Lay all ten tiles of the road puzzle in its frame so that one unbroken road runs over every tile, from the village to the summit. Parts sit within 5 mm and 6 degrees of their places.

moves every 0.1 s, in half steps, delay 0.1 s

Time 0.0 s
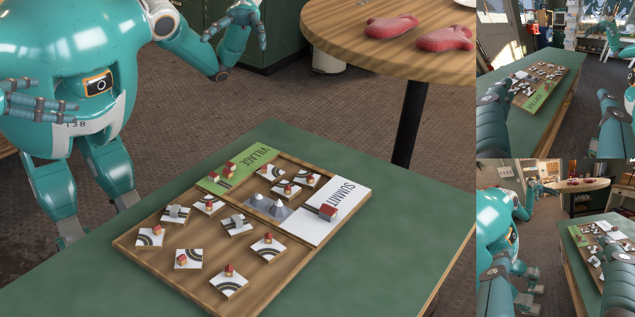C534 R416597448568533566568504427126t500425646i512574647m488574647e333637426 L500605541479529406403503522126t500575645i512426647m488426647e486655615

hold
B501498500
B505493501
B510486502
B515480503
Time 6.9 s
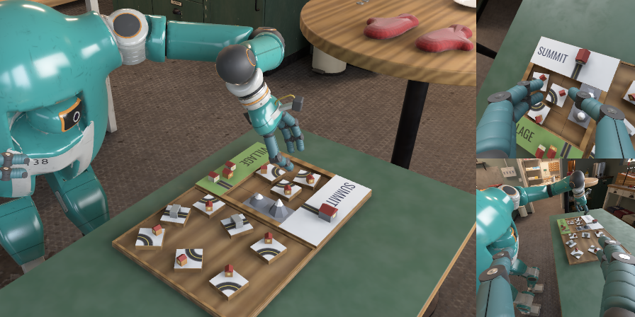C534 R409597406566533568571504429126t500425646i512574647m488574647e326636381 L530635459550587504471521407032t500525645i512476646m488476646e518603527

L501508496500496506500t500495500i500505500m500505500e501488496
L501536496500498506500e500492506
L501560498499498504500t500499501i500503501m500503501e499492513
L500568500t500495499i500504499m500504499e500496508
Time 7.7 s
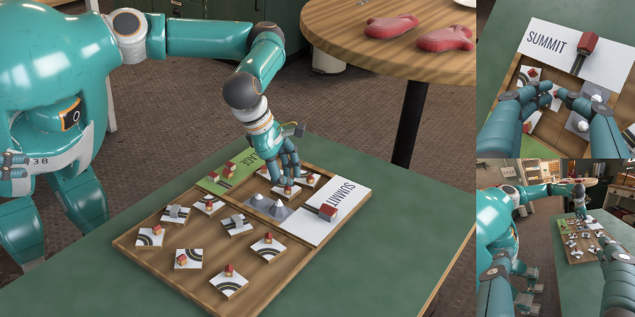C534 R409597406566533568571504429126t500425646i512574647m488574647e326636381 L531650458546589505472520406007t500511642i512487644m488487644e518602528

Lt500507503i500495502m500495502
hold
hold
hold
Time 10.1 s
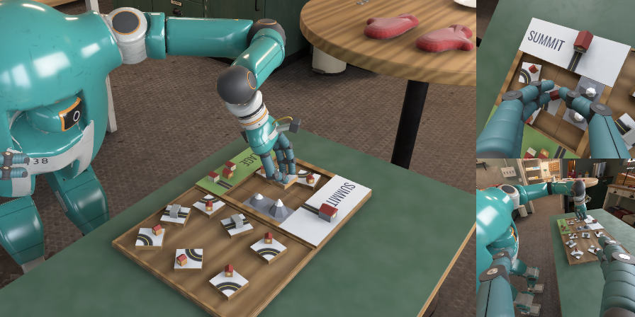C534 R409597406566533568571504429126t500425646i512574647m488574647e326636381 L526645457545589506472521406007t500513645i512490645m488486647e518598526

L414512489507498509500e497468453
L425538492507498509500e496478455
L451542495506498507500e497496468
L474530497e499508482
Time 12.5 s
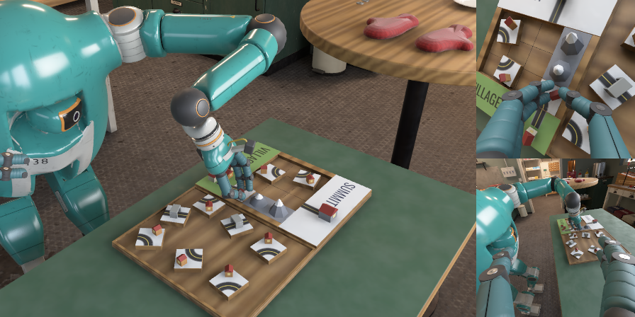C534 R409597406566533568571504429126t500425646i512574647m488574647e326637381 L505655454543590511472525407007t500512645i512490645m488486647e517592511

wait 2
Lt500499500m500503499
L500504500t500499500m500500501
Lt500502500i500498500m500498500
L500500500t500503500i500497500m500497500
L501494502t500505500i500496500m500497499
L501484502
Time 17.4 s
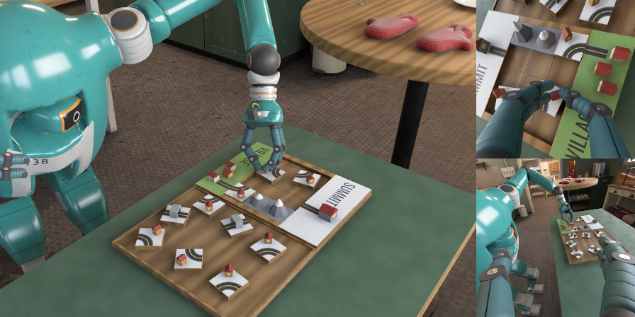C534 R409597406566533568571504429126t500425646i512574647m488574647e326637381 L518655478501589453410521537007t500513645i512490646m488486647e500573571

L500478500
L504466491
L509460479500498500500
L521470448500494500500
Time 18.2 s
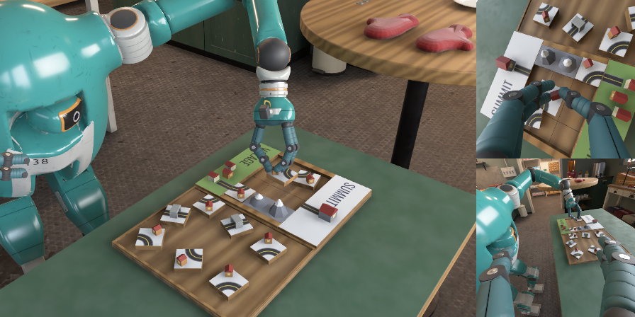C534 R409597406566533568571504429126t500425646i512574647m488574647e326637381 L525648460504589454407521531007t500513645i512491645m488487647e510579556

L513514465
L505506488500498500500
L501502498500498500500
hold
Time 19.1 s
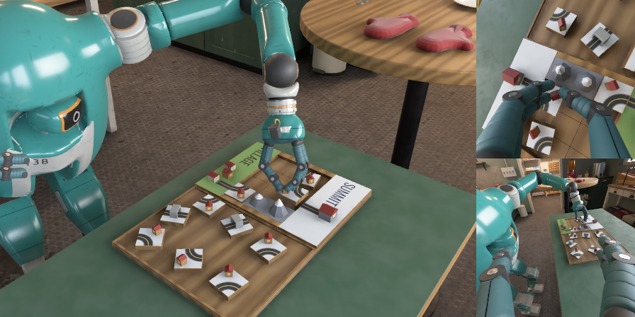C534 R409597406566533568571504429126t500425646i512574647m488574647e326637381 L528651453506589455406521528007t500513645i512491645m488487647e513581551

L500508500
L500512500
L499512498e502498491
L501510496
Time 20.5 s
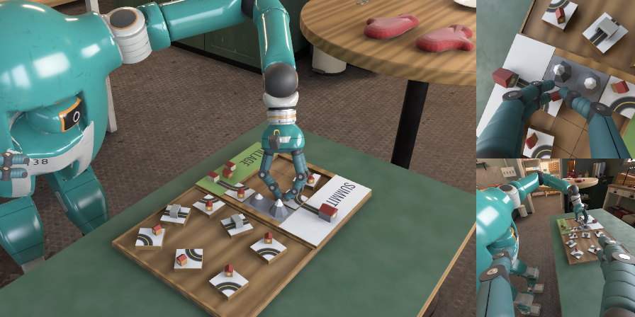C534 R409597406566533568571504429126t500425646i512574647m488574647e326637381 L528655452507590457407521530008t500514645i512491645m488487646e514582548

L500500500t500503500i500497500m500497500
L501492502t500504500i500495500m500496500
L500482500
L497474497500496500500i500496501m500499500
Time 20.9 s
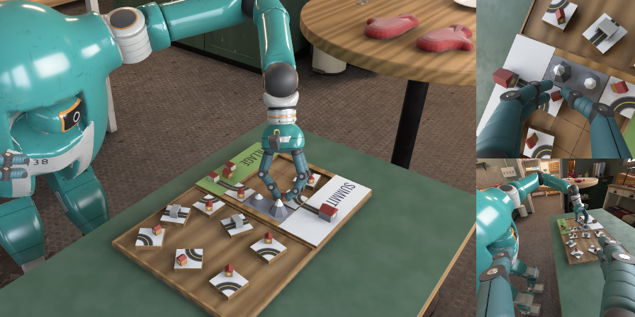C534 R409597406566533568571504429126t500425646i512574647m488574647e326637381 L528654452507590457407521530014t500517645i512487645m488484646e514582548

L493470490500492500500i500497501
L485470471500478500500i500497501
L474474453498464501500m500499500
L466486439498452499500
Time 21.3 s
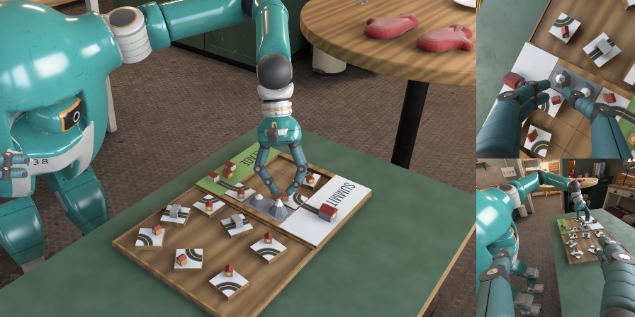C534 R409597406566533568571504429126t500425646i512574647m488574647e326637381 L526648448511590458404521518018t500518645i512484646m488483646e514581546

L461494430498446499500
L458498425498442499500
L460500426498440499500e506512384
L460502426498440499500
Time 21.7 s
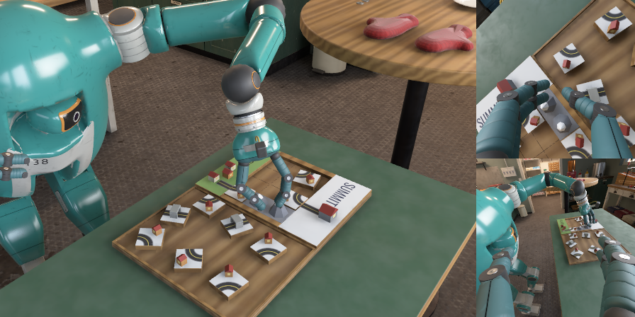C534 R409597406566533568571504429126t500425646i512574647m488574647e326637381 L517647433528589464405521479018t500518645i512483647m488482647e518585529

L460500424498442499500
L460502424498442499500
L460502424497442497500
L460504424497442497500
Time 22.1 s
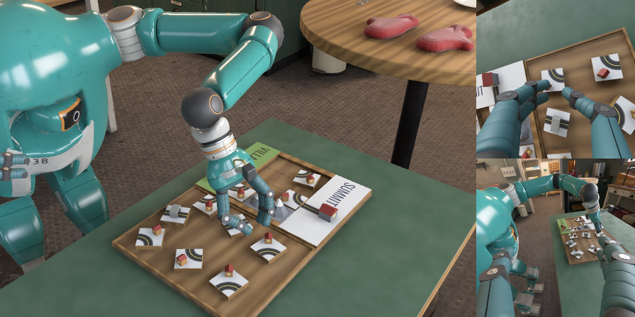C534 R409597406566533568571504429126t500425646i512574647m488574647e326636381 L508647415543588480426521436018t500518645i512483647m488482647e512589495

L462506426497442497500
L466510431498448499500
L471512442499458498500
L481510462499472498500
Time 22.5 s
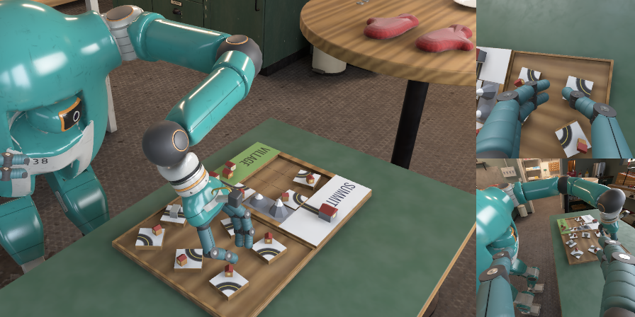C534 R409597406566533568571504429126t500425646i512574647m488574647e326636381 L502649402548588495453521414018t500518645i512483647m488482647e502591476

L490508480498486499500
hold
L500502500500498500500
hold
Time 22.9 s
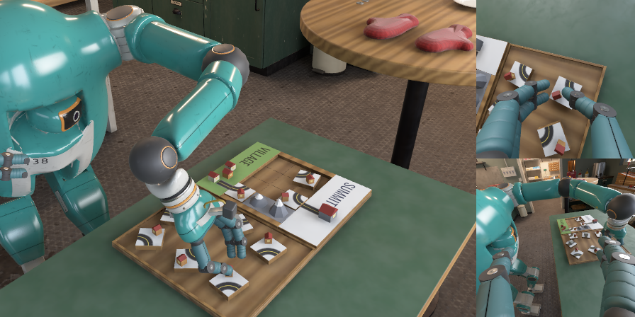C534 R409597406566533568571504429126t500425646i512574647m488574647e326636381 L500650398549587500462521410018t500518645i512483647m488482647e496593468

hold
hold
L498506501
L499512502
L499520502
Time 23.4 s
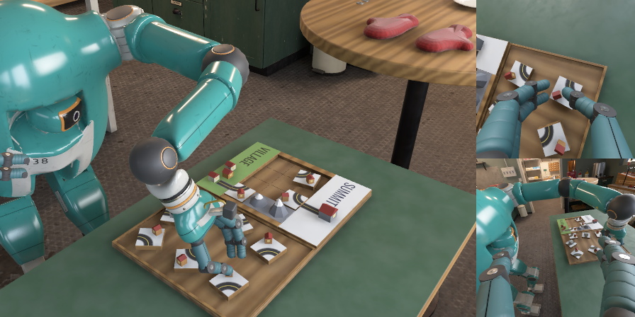C534 R409597406566533568571504429126t500425646i512574647m488574647e326636381 L499651398549587500462521410018t500518645i512483647m488482647e496594468

L501522502t500496500i500504500m500504500
L500518500t500495500i500505500m500505500
L500510500t500495500i500505500m500505500
Lt500496500i500504500m500505500
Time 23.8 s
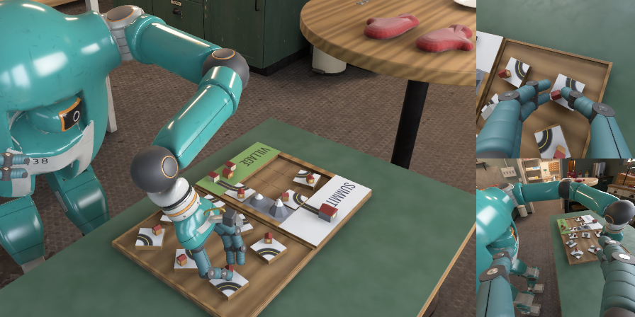C534 R409597406566533568571504429126t500425646i512574647m488574647e326636381 L499655399549587500462521410013t500515646i512486647m488485647e496596468

Lt500497499i500502499m500502499
Lt500496498i500502499m500503499
Lt500495498i500503499m500505498
hold
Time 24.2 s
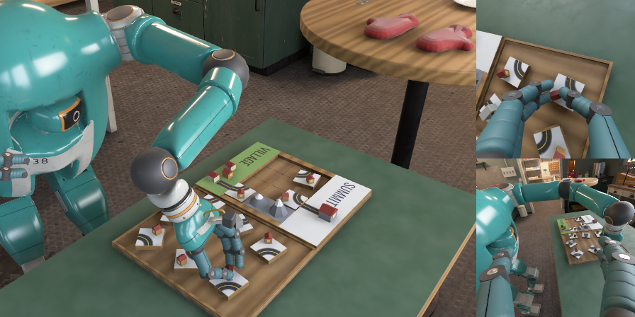C534 R409597406566533568571504429126t500425646i512574647m488574647e326636381 L499655399549587500462521410008t500513645i512489646m488486647e496596468

hold
L500492500
L500482500
L500470500
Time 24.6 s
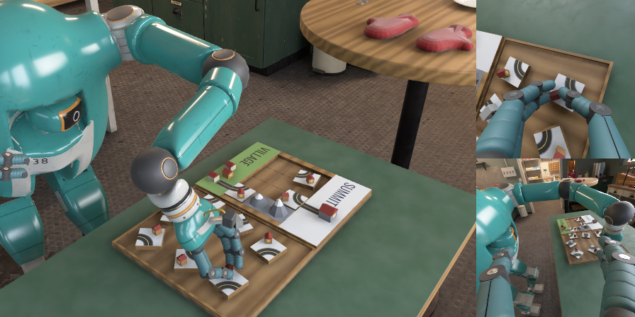C534 R409597406566533568571504429126t500425646i512574647m488574647e326636381 L499654399549587500462521410006t500512645i512492645m488486647e496595468

L502460506
L507456525
L516460548500498500500
L527468580500496500500
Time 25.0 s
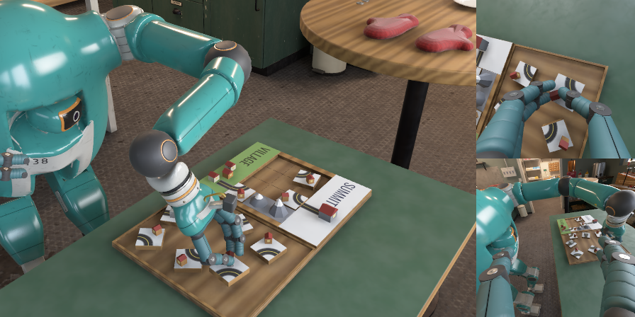C534 R409597406566533568571504429126t500425646i512574647m488574647e326636381 L500647401549587500462521410006t500512645i512492645m488486647e498591471

L535478607500496500500e558472587
L539490622502496499500e559478604
L539496628502494499500
L539502630502494501500
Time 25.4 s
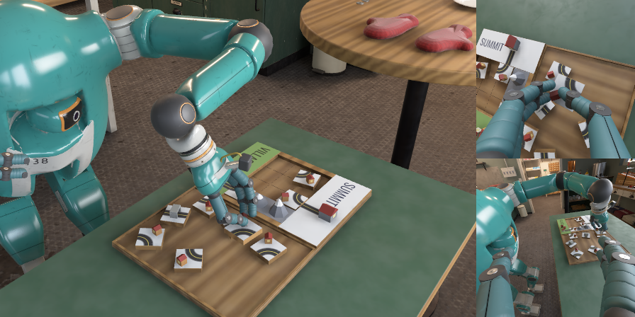C534 R409597406566533568571504429126t500425646i512574647m488574647e326636382 L508642425550587501465521409006t500512645i512492645m488486647e512586495

L541502628501494502500
L540500626
L541500628502496499500
L541504628502494501500
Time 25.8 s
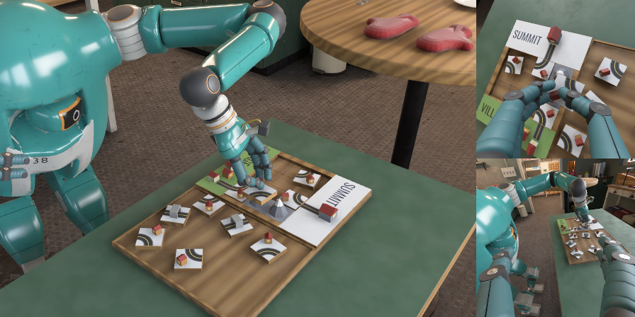C534 R409597406566533568571504429126t500425646i512574647m488574647e326636382 L516642453549587502468521408006t500512645i512492645m488486647e517583523

L540508626501494502500
L539516622500494500500
L535524615502494499500
L528528592
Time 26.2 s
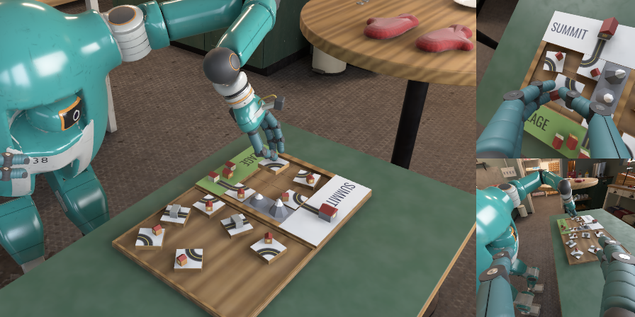C534 R409597406566533568571504429126t500425646i512574647m488574647e326636382 L524644477549587504471521407006t500512645i512492645m488486647e514580545

L520526563
L511520532
L503514512500498500500
L501508502
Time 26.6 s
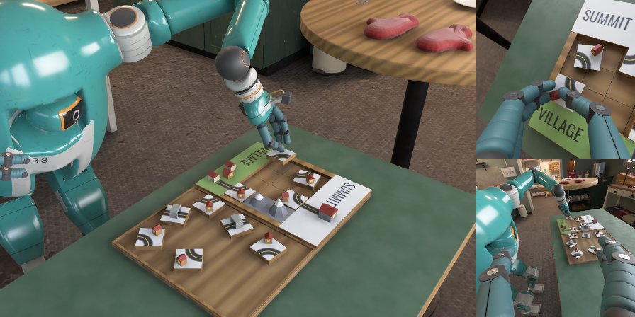C534 R409597406566533568571504429126t500425646i512574647m488574647e326636382 L529649492549587506473522406006t500512645i512492645m488486647e508577559

hold
hold
hold
hold
L499502496502500501500
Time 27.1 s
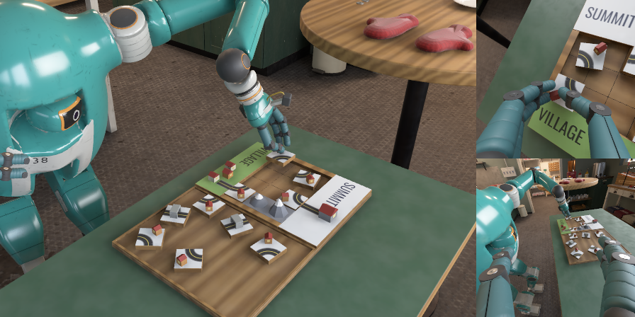C534 R409597406566533568571504429126t500425646i512574647m488574647e326636382 L529650492549587506473522406006t500512645i512492645m488486647e509577559

L501506496506500500500
L501508498
L500510500
L498510501
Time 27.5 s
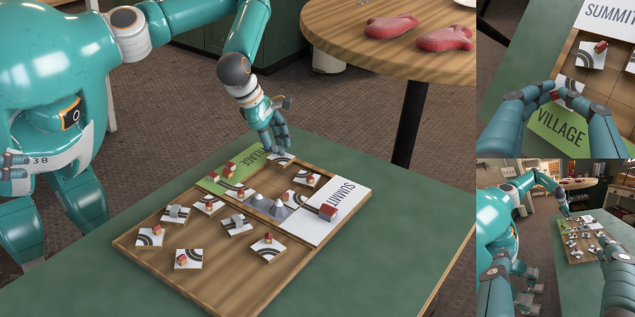C534 R409597406566533568571504429126t500425646i512574647m488574647e326636382 L529651491549587509473525407006t500512645i512492645m488486647e510578557

L499512502
L499510504
L500510506t500497499m500507498
L499508504
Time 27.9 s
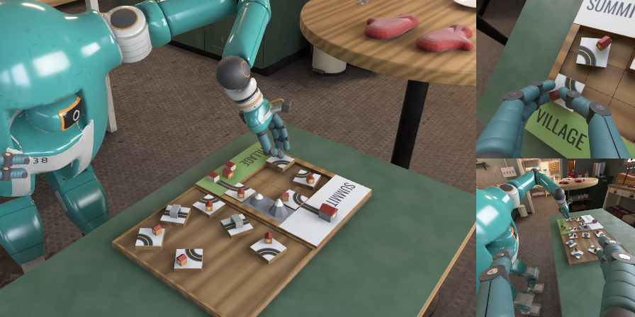C534 R409597406566533568571504429126t500425646i512574647m488574647e326636382 L528654492549587509473524407006t500512645i512492645m488486647e510579557

L501508502
L500506500
hold
hold
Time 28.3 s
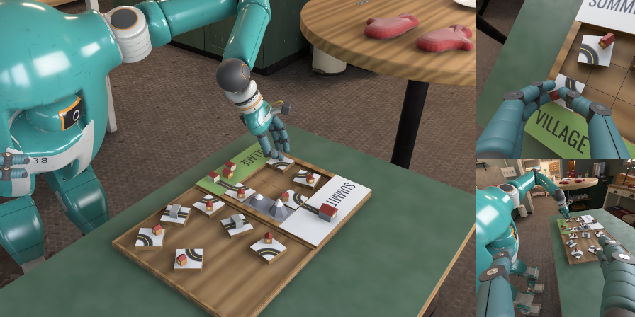C534 R409597406566533568571504429126t500425646i512574647m488574647e326636382 L529655492549587509473524407006t500513645i512492645m488486647e510579557

L500502500t500498499m500504498
Lt500499500m500502500
Lt500501500i500499500m500499500
L500500500t500502500i500497500m500498500
L500494500t500504500i500496500m500497500
L502484499t500504500i500495500m500496500
L506474492500498500500i500495501m500497500
L514468477498494501500t500502500i500496501m500499500
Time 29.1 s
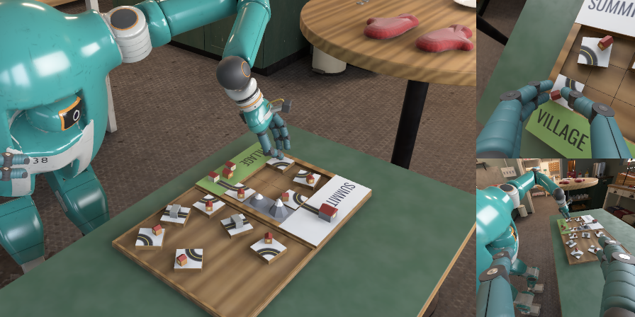C534 R409597406566533568571504429126t500425646i512574647m488574647e326636382 L529652492549587509474524407016t500517646i512487646m488482647e510578557

L533474447498488501500i500497501
L551482423498482501500i500497501e530518423
L559494408496478501500i500498500
L558502411496478501500
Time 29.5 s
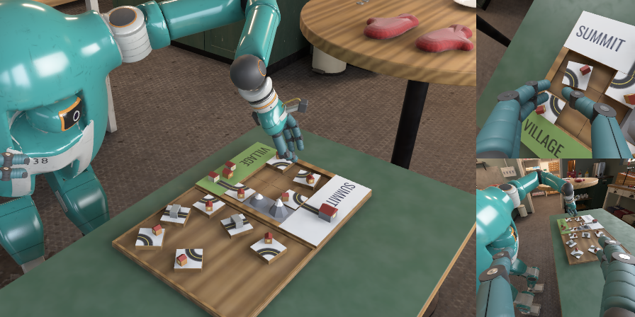C534 R409598406566533568571505429126t500425646i512574647m488574647e326637381 L538648477547587513485522404018t500518646i512483647m488482647e515582543

L540508437496484501500
L522508467498492501500
L507504490
L501502498499500498500
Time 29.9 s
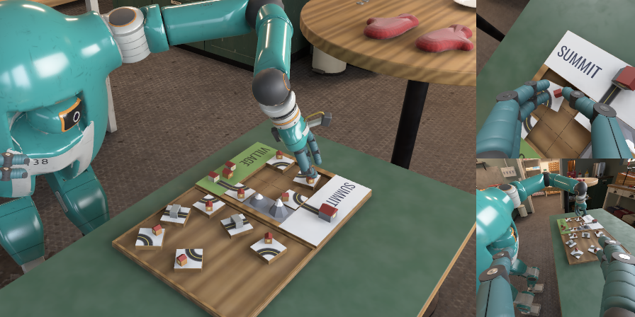C534 R409597406566533568571504429126t500425646i512574647m488574647e326637381 L544650468544588516493521402019t500518646i512483646m488482647e517585533

hold
hold
hold
L500506500
L502512499
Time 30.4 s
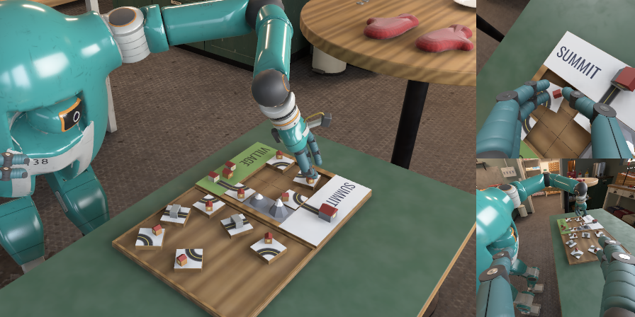C534 R409597406566533568571504429126t500425646i512574647m488574647e326637381 L544650468545588515493521402019t500518646i512483646m488482647e517585533

L502520499498500499500
L500522500t500496500i500503500m500505499
L501518502t500495500i500504500m500506499
L500512500t500495500i500504500m500506499
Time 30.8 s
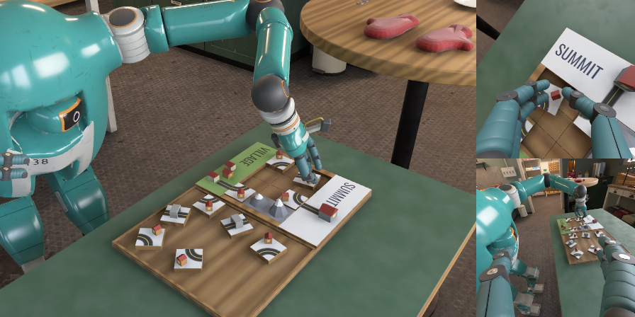C534 R409597406566533568571504429126t500425646i512574647m488574647e326637381 L544654468546588514493520402015t500516646i512484646m488484647e518587533

Lt500496500i500504500m500504500
Lt500498499i500501500m500501500
Lt500497498i500501499m500503498
hold
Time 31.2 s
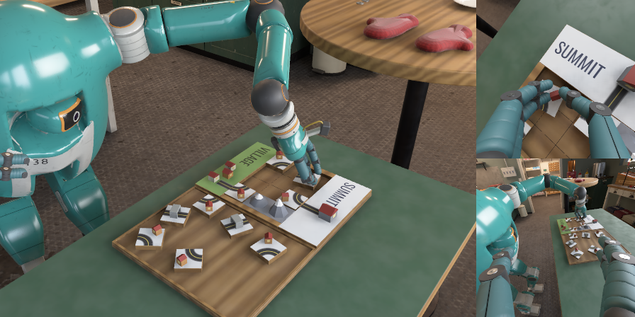C534 R409597406566533568571504429126t500425646i512574647m488574647e326637381 L544655468546588514493520402009t500513645i512488646m488486647e518587532

Lt500495498i500502499m500505498
Lt500496499m500505499
hold
L500490500
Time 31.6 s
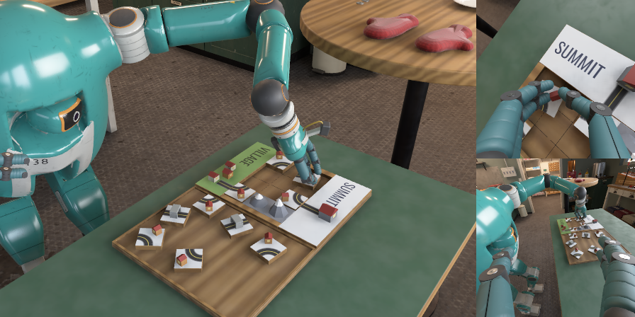C534 R409597406566533568571504429126t500425646i512574647m488574647e326637381 L544655468546588514493520402007t500512645i512489645m488486647e518587532

L500476500
L500458500
L495448497
L478450488500506500500
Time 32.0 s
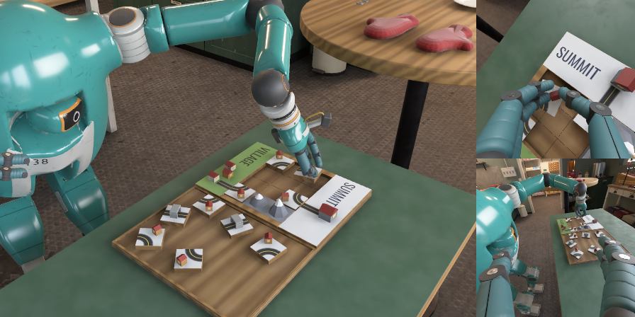C534 R409597406566533568571504429126t500425646i512574647m488574647e326637381 L544648468546588514493519402007t500512645i512489645m488486647e517585533

L456460477500512500500e498482486
L434484467502520501500e501492473
L419510459502524501500e504506463
L427532463501520502500e503516460
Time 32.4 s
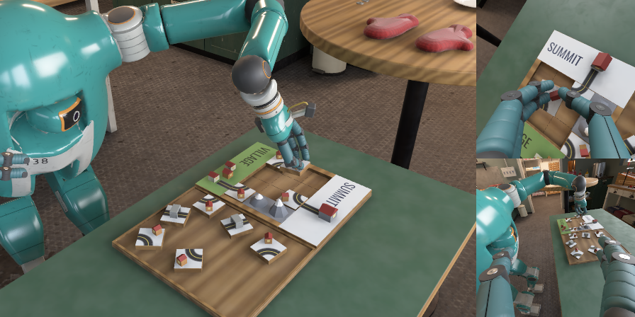C534 R409597406566533568571504429126t500425646i512574647m488574647e326636381 L533642462547588510482520404007t500512645i512489645m488486647e517582531

L444538472500514500500e501514468
L469534486500508500500
L488520493
L498512499501502502500
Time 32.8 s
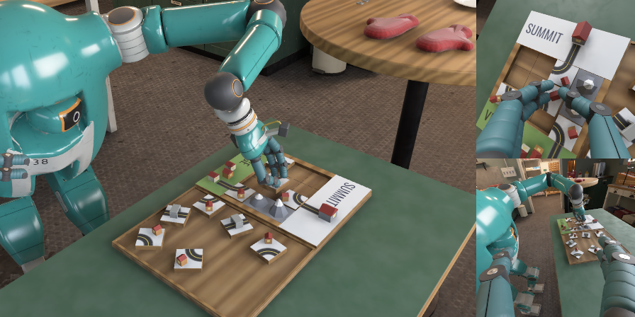C534 R409597406566533568571504429126t500425646i512574647m488574647e326637381 L523649457548588505474520406007t500512645i512489645m488486647e518585524

hold
Lm500506498
hold
hold
L502502499507498502500
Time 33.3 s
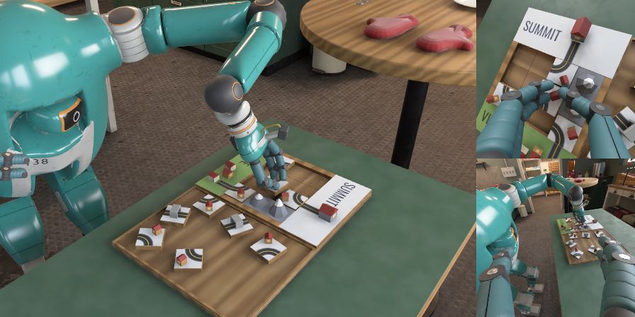C534 R409597406566533568571504429126t500425646i512574647m488574647e326637381 L523650457547588505473520406007t500512645i512489645m488486647e518586524

L503506497511496503500
L501508498509498502500
L500508500
L500510500
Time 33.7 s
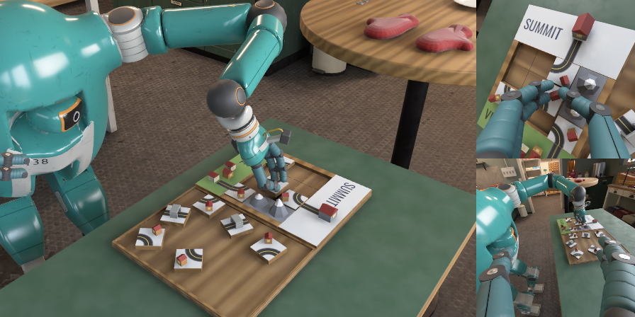C534 R409597406566533568571504429126t500425646i512574647m488574647e326637381 L523651457546588511474525407007t500512645i512489645m488486647e518587521

L501512498
L500512494
L500510494
L501508496
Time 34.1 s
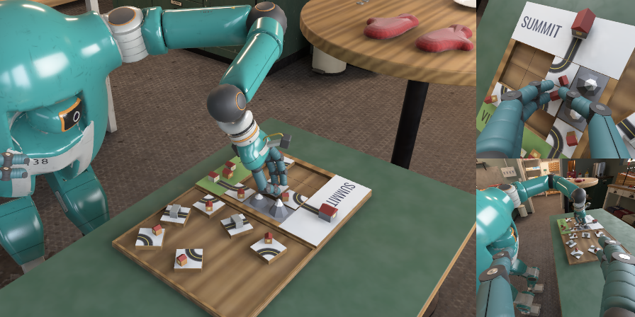C534 R409597406566533568571504429126t500425646i512574647m488574647e326637381 L524654456546588511474525407007t500512645i512489645m488486647e518588519

L500508500
hold
hold
hold
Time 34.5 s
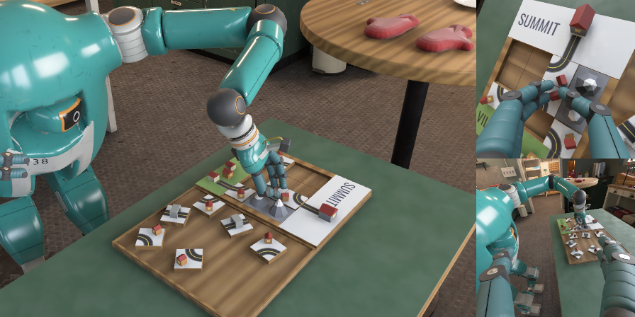C534 R409597406566533568571504429126t500425646i512574647m488574647e326637381 L523655456546588511474525407007t500512645i512489645m488486647e518589519

L501502498t500499500m500503499
Lt500499500m500501500
L500502500t500502500i500498500m500499500
Lt500503500i500497500m500498500
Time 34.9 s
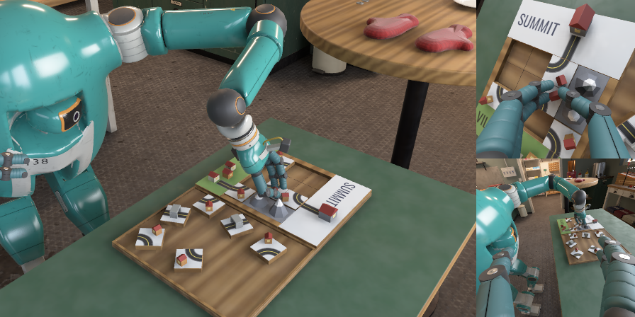C534 R409597406566533568571504429126t500425646i512574647m488574647e326637381 L523655456546588511474525407008t500512645i512489645m488485647e518589519

L500492500t500504500i500496500m500497500
L500482500i500498500
L500470494
L497466482500502500500t500502500i500498501
